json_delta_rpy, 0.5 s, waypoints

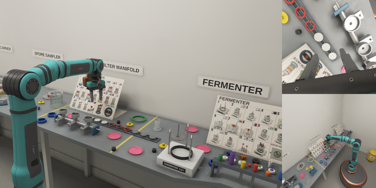R 580 259 187, 0 0 -100, -100 2 0, 52. Base. Camera -167 -1050 745, 62 72 -33, 76 -64 3

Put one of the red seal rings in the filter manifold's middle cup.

{"arm": {"position": {"x": 65.2, "y": -76.6, "z": -124.7}, "rotation": {"roll": -0.3, "pitch": 0.1, "yaw": 17.5}}}
